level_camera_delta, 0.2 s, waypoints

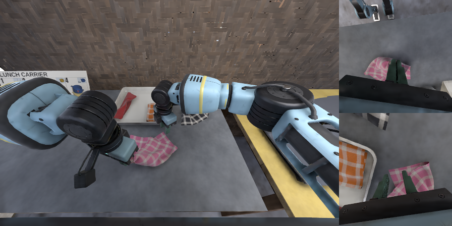R -21 447 332, 0 100 0, 57 0 -82, 34. L -142 359 140, 0 100 0, -94 0 34, 1. Base. Head 0 46. Camera 1307, 0 72 70, 100 0 0

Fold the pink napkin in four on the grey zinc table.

R500500500 L489523486500517500499
